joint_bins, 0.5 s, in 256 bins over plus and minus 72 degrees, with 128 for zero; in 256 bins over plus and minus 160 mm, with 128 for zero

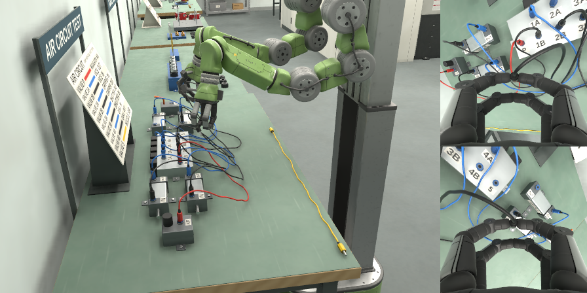R joints -20 -17 83 48 27 -125 103, 546 -107 159, 30 -19 -93, 66 -66 35, 7, tips 20 -11 130, 18 12 130, -18 3 131, -18 -6 131. L joints -8 -18 75 63 33 -136 118, 527 214 161, 23 28 -93, -35 -87 -34, 7, tips 19 12 130, 18 -11 130, -18 -5 129, -18 5 129. Torso joints 764. Base. Camera 611 1466 709, -10 -89 -44, -99 13 -4

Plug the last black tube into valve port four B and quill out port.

144 142 111 124 129 163 131 0 128 128 128 128 128 128 128 128 128 128 128 128 104 146 119 114 112 155 168 0 128 128 128 128 128 128 128 128 128 128 128 128 128 128 128 128
